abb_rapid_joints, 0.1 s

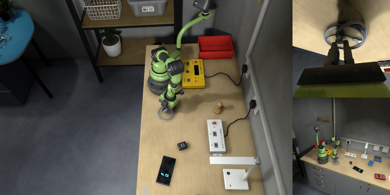R joints 23 56 142 -146 32 -167, 165 -128 33, -6 -31 -95, 99 11 -10, 14. Camera 731 -630 1265, -47 32 -82, 67 74 -10
MoveAbsJ [22.6,55.5,141.7,-146.2,32.0,-167.0], vmax, fine, tool0;
g_MoveTo 14.5;

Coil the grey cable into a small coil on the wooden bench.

MoveAbsJ [18.0,62.9,143.6,-145.8,49.0,-168.3], vmax, fine, tool0;
g_MoveTo 0.0;
